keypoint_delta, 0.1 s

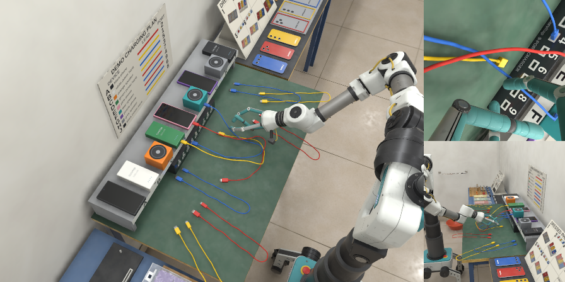R 76 1346 966, -80 55 25, -52 -84 16, 50, tips 0 53 154, 18 10 200, -17 10 200. Base. Camera 1385, -1 83 55, 100 1 0

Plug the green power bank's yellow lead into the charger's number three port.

R477520504503503500498496501t500500500i500501499m500500500 B500500500
